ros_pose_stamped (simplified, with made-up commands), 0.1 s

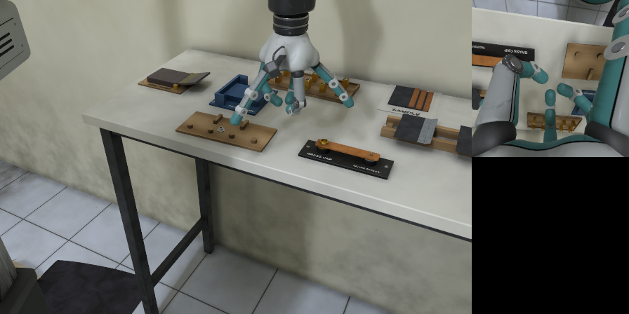R 342 -471 946, 0 0 -100, 95 32 0, 21, tips 0 -19 133, 110 -36 132, 11 15 133, -11 15 133, -110 -36 132. Base. Camera -370 -436 1329, 82 7 -57, 7 -100 -2
pose: {position: {x: 0.3419, y: -0.4706, z: 0.9464}, orientation: {x: 0.581, y: 0.814, z: -0.002, w: 0.000}}
gripper: {position: 0.0212}
thumb: {thumb_x: 0.0000, thumb_y: -0.0186, thumb_z: 0.1326}
index: {index_x: 0.1096, index_y: -0.0358, index_z: 0.1319}
middle: {middle_x: 0.0110, middle_y: 0.0152, middle_z: 0.1331}
ring: {ring_x: -0.0109, ring_y: 0.0148, ring_z: 0.1330}
little: {little_x: -0.1099, little_y: -0.0355, little_z: 0.1316}
base: {forward: 0.0000, left: 0.0000, turn_left: 0.000}

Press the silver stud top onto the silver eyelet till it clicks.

pose: {position: {x: 0.3575, y: -0.4235, z: 0.9493}, orientation: {x: 0.576, y: 0.818, z: -0.001, w: 0.002}}
thumb: {thumb_x: 0.0000, thumb_y: -0.0181, thumb_z: 0.1327}
index: {index_x: 0.1128, index_y: -0.0366, index_z: 0.1294}
middle: {middle_x: 0.0112, middle_y: 0.0153, middle_z: 0.1331}
ring: {ring_x: -0.0110, ring_y: 0.0149, ring_z: 0.1330}
little: {little_x: -0.1126, little_y: -0.0368, little_z: 0.1297}
base: {forward: 0.0000, left: -0.0002, turn_left: 0.000}
